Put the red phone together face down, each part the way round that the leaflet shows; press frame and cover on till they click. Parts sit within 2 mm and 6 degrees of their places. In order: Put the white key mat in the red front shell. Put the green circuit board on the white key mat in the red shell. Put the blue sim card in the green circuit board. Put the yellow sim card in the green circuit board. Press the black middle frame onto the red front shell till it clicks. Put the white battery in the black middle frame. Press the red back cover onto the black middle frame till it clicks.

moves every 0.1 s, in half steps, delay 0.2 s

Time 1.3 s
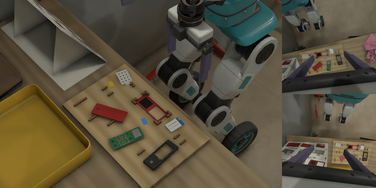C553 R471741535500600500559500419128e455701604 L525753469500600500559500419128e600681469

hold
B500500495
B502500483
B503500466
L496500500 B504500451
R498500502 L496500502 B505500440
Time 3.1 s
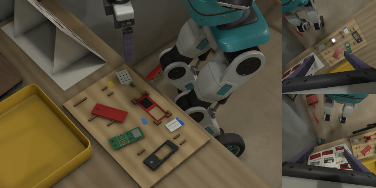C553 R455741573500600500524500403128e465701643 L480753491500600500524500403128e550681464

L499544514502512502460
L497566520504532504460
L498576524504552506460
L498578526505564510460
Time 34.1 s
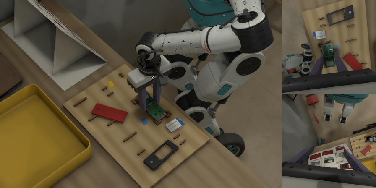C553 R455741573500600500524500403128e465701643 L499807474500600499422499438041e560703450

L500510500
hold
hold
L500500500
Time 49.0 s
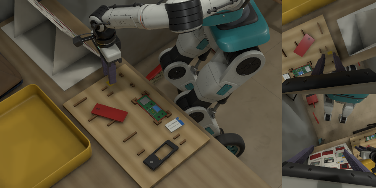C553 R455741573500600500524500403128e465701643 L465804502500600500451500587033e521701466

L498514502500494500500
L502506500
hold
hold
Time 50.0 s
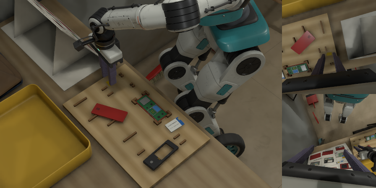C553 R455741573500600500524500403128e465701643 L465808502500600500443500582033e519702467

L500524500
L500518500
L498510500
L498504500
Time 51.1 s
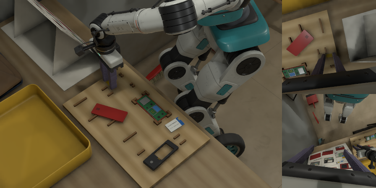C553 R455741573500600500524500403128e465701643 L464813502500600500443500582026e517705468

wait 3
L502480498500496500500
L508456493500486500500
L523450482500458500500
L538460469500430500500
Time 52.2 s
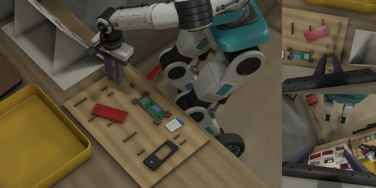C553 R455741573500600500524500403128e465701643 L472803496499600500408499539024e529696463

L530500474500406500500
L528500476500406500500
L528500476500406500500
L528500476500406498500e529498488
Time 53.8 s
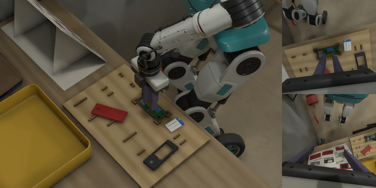C553 R455741573500600500524500403128e465701643 L500807472500600500562500422024e553690457

hold
hold
L500500500
hold
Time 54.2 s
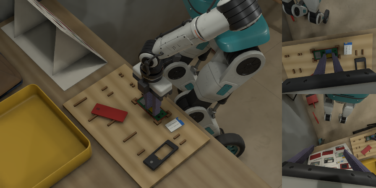C553 R455741573500600500524500403128e465701643 L501811471500600500565500424024e552690457

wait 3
L500502500
L500504500
L498506498
hold
L500502500
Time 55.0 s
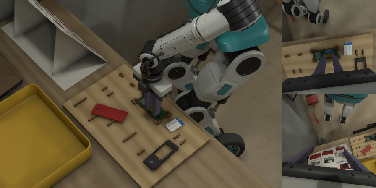C553 R455741573500600500524500403128e465701643 L501811471500600500565500424024e552691457

hold
hold
hold
L500500500500500500514
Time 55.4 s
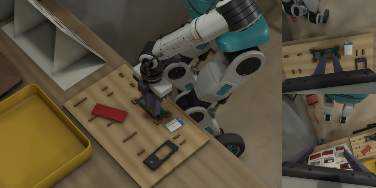C553 R455741573500600500524500403128e465701643 L501812471500600500565500424024e552691457

L500500500500500500504
hold
hold
hold
hold
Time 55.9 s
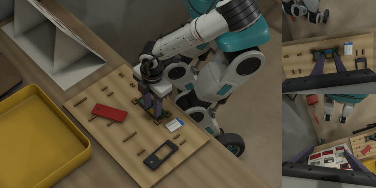C553 R455741573500600500524500403128e465701643 L501812471500600500565500424028e552691457

hold
hold
L500496500
L500494500500500500489
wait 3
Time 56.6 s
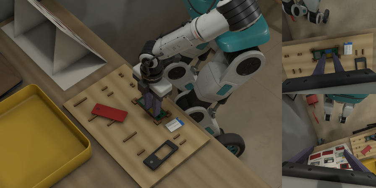C553 R455741573500600500524500403128e465701643 L501811471500600500565500424028e552691457

hold
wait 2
L500502502
hold
L502504502
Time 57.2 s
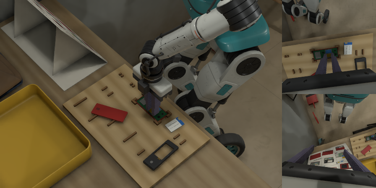C553 R455741573500600500524500403128e465701643 L501811471500600500565500424017e552691457

L500506500
hold
L496502496
L496502494
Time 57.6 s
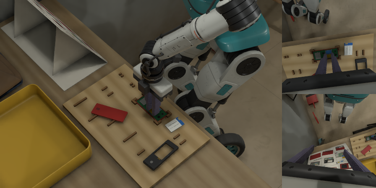C553 R455741573500600500524500403128e465701643 L501812472500600500565500424017e551691457

L498502494
L498498496
L498494498
L500492502
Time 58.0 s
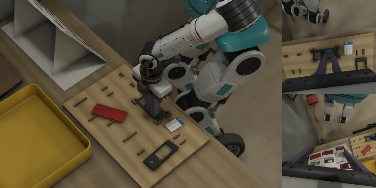C553 R455741573500600500524500403128e465701643 L500812471500600500565500424017e552691456

L504496506500500500513
hold
hold
hold
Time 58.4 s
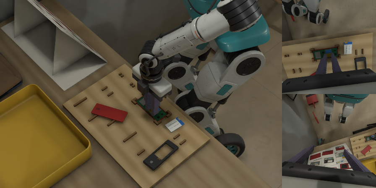C553 R455741573500600500524500403128e465701643 L501811471500600500565500424017e552691457

hold
hold
L500476496500500500525
L501456486
L506456451498498498500
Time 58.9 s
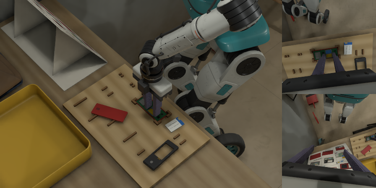C553 R454741573500600500524500403128e465701643 L501810471500600500565500424041e554690457

L512470413494496494500e532500496
L512484395491494491500e516506495
L512496393491494491500e504512494
L512502395491494493500
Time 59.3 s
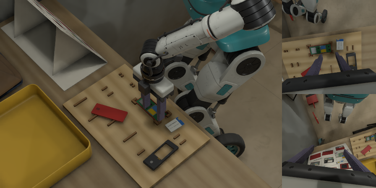C553 R455741573500600500524500403128e465701643 L502802458502600497566496425055e561690456

L513506401491494493500
L512514423
L508520447
L504520474
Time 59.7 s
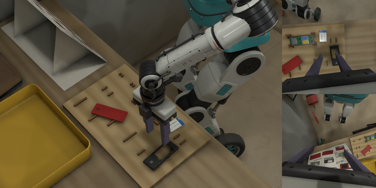C553 R455741573500600500524500403128e465701643 L505802436508599493569489429055e561695453

L501512492
L500506498
hold
hold
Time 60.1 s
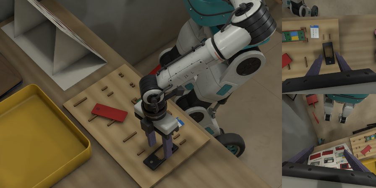C553 R454741573500600500524500403128e465701643 L506806431508599492569488429055e561697452

hold
hold
L500508500
L500516500
L500522498
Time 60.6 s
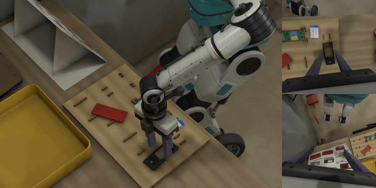C553 R455741573500600500524500403128e465701643 L506807431508599492569488429055e561698452

L500524498
L502518500
L502510500e492498501
Le492496503
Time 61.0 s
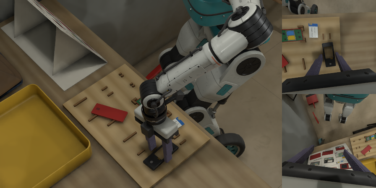C553 R455741573500600500524500403128e465701643 L506811431508599492569488429055e559700451

hold
hold
hold
L500500500500500500487
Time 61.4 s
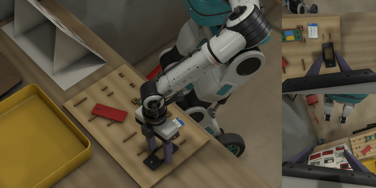C553 R455741573500600500524500403128e465701643 L506812431508599492569488429055e558699451

hold
hold
hold
hold
L500500500500500500494
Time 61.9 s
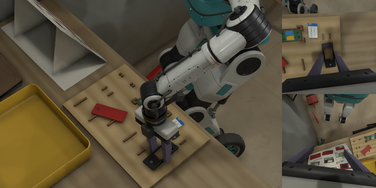C553 R455741573500600500524500403128e465701643 L506812431508599492569488429046e558699451

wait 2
L498478504500502500500
L497456514500508500500
L493454543504532500500
L489468571508560497500
L488482577510578497500
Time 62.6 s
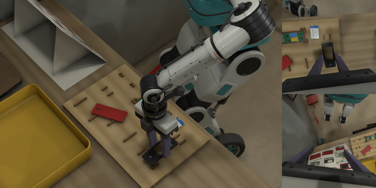C553 R455741573500600500524500403128e465701643 L505805435507599492561489421046e562696453

L491494571510584497500e506500500
L491500567510588499500e506506496
L491502565510588499500e506510494
L493502565508588501500e504510496
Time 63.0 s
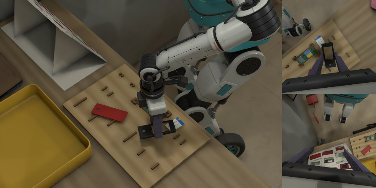C553 R455741573500600500524500403128e465701643 L503802451505600495502495400046e564695452

L491502569508588501500
L489502573506582502500
L491510575506570502500
L492524559504546502500
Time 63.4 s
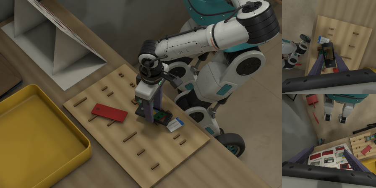C553 R455741573500600500524500403128e465701643 L501803466502600498441499420046e562697452

L495532538504522502500
L497526518
L498514504
L500506498
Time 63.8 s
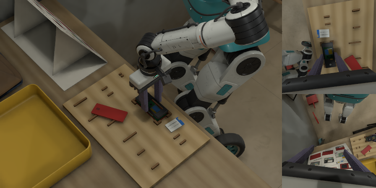C553 R454741573500600500524500403128e465701643 L500808475501600500424501435046e556698452

L500502498500500500500
hold
L500500500
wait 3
L500504500498500502500
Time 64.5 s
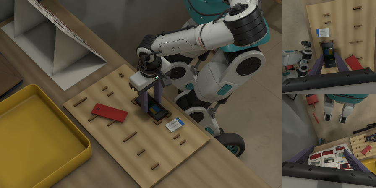C553 R455741573500600500524500403128e465701643 L500809475501600500424501435046e556699452

L500508502
L500510502498502502500
L500510500
L502510500
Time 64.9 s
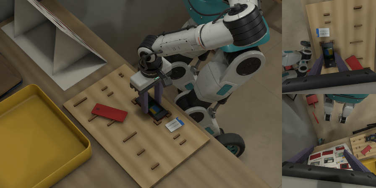C553 R455741573500600500524500403128e465701643 L500811475499600499424499435046e556699452

L500510500
L500512500
L500514500
hold
